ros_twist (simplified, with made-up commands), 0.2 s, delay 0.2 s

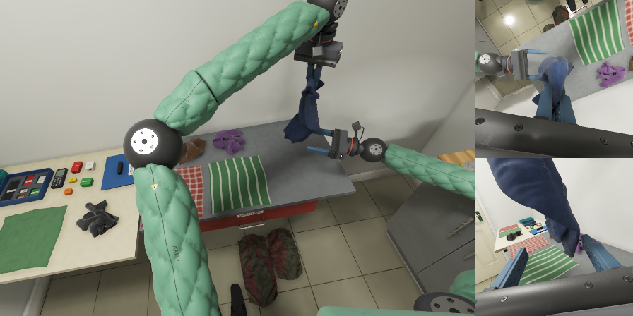R 698 -255 985, 57 82 1, 82 -57 2, 86. L 692 -209 1237, 0 0 -100, 72 69 0, 6. Base. Camera 145 148 1645, 64 -13 -75, -28 -96 -7

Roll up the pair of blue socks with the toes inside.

right_twist: {linear: {x: 0.027, y: 0.041, z: -0.001}, angular: {x: 0.08, y: -0.04, z: -0.04}}
right_gripper: {position: 0.086}
left_twist: {linear: {x: -0.002, y: 0.018, z: 0.005}, angular: {x: 0.03, y: -0.03, z: 0.01}}
left_gripper: {position: 0.004}
cmd_vel: {linear: {x: 0.000, y: 0.000}, angular: {z: 0.00}}
